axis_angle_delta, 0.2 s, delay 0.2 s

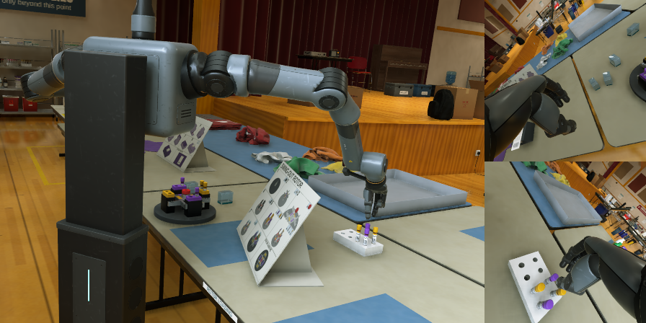R 513 -620 927, 0 0 -100, 99 -14 0, 19, tips 16 29 124, 25 64 125, 6 64 124, -13 40 66. L 590 361 1089, 0 0 -100, -89 46 0, 39, tips 17 -19 124, 26 -74 125, 6 -75 124, -13 -40 66. Base. Camera -1066 -732 1425, 91 34 -23, 37 -93 8

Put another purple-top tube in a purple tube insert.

right position: 0.0 0.1 -3.7; gripper: 1.9; thumb: 0.0 0.0 0.0; index: 0.0 0.0 0.0; middle: 0.0 0.0 0.0; ring: 0.0 0.0 0.0
left position: 0.0 0.0 0.0; gripper: 3.9; thumb: 0.0 0.0 0.0; index: 0.0 0.0 0.0; middle: 0.0 -0.1 0.0; ring: 0.0 -0.1 -0.1
base: 0.0 0.0 0.0
